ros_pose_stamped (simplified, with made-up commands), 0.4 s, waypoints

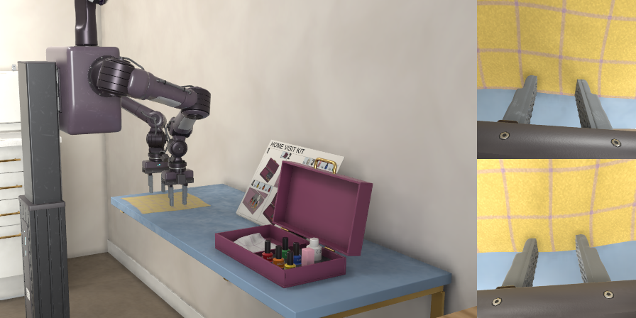R 405 84 28, 0 0 -100, 100 -7 0, 40. L 420 321 27, -1 0 -100, -100 7 1, 40. Base. Camera -544 -2029 607, 49 85 -18, 87 -50 0
right_pose: {position: {x: 0.4053, y: 0.0843, z: 0.0275}, orientation: {x: 0.732, y: 0.682, z: -0.002, w: 0.001}}
right_gripper: {position: 0.0398}
left_pose: {position: {x: 0.4196, y: 0.3210, z: 0.0272}, orientation: {x: 0.681, y: -0.732, z: -0.001, w: 0.003}}
left_gripper: {position: 0.0404}
base: {forward: 0.0000, left: 0.0000, turn_left: 0.000}

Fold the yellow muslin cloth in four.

right_pose: {position: {x: 0.4046, y: 0.0842, z: 0.0128}, orientation: {x: 0.731, y: 0.682, z: 0.000, w: 0.001}}
left_pose: {position: {x: 0.4185, y: 0.3205, z: 0.0132}, orientation: {x: 0.683, y: -0.731, z: 0.000, w: 0.001}}
